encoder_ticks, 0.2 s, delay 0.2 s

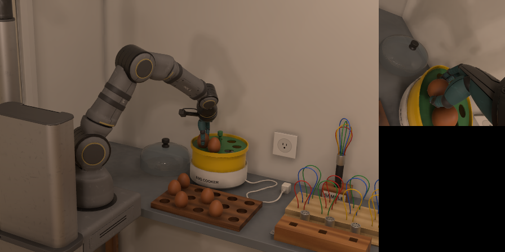R joints 39 24 17 100 35 34 -72, 530 -122 992, 1 0 -100, 93 36 1, 36, tips 13 15 104, 18 64 105, 4 63 105. Torso joints 576. Base. Camera -1160 -934 1701, 84 43 -33, 47 -88 3
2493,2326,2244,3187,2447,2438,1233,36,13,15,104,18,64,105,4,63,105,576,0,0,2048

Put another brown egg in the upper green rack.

2494,2329,2245,3189,2449,2434,1229,42,13,11,104,18,68,105,4,66,105,576,0,0,2048
